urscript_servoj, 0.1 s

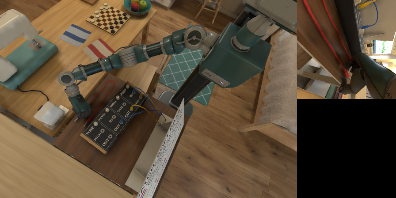R joints 38 46 -6 45 88 -85 -135, 597 -462 0, 58 3 -81, -5 100 0, 16, tips 17 19 106, 19 56 107, 6 43 74, -10 40 66, -21 39 59. Torso joints 654. Base. Camera 616 -125 796, -38 -10 -92, -55 83 13
servoj([0.6685, 0.8092, -0.1008, 0.7821, 1.5393, -1.4831, -2.3608])
rq_move(212)
set_thumb([0.017, 0.019, 0.106])
set_index([0.019, 0.056, 0.107])
set_middle([0.006, 0.043, 0.074])
set_ring([-0.010, 0.040, 0.066])
set_little([-0.021, 0.039, 0.059])
set_torso([0.654])
set_base([0.000, 0.000, 0.0000])

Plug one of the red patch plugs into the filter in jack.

servoj([0.6579, 0.8085, -0.0972, 0.7847, 1.5380, -1.4725, -2.3728])
rq_move(215)
set_thumb([0.017, 0.018, 0.106])
set_index([0.019, 0.052, 0.108])
set_ring([-0.010, 0.040, 0.065])
set_base([0.000, 0.000, 0.0002])
